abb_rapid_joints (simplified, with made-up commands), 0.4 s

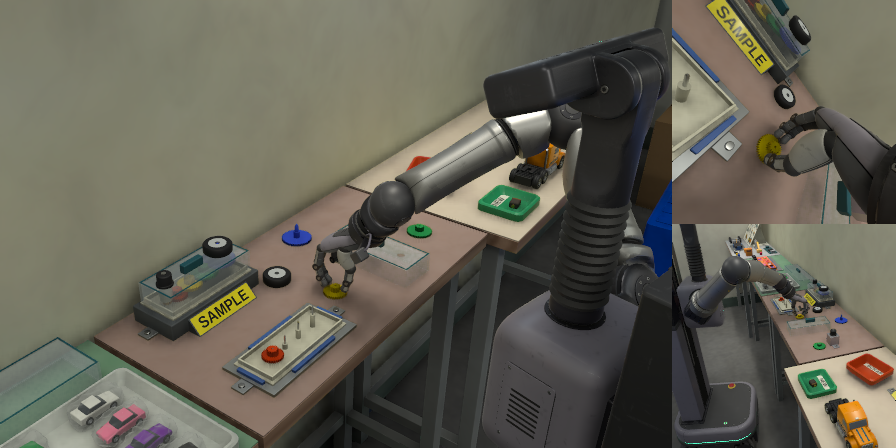R joints 140 27 46 116 -95 -43 75, 488 -13 22, 0 0 -100, 98 22 0, 25, tips 12 21 105, 20 58 105, 5 59 106, -8 34 55. Torso joints 547. Base. Camera -283 669 712, 65 -58 -49, -66 -75 1
MoveAbsJ [139.9,27.1,45.6,116.3,-94.9,-43.2,75.4], v10, fine, tool0;
g_MoveTo 24.6;
Set_thumb [12.4,20.9,104.7];
Set_index [20.0,57.7,105.3];
Set_middle [5.4,58.5,105.6];
Set_ring [-8.4,33.7,55.4];
Set_torso [547.0];
Set_base [0.0,0.0,0.0];

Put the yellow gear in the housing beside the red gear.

MoveAbsJ [138.9,27.5,46.2,116.5,-96.3,-43.7,76.2], v10, fine, tool0;
g_MoveTo 23.1;
Set_thumb [12.5,23.3,104.7];
Set_index [20.0,55.8,105.3];
Set_middle [5.4,56.0,105.6];
Set_ring [-8.4,33.7,55.5];
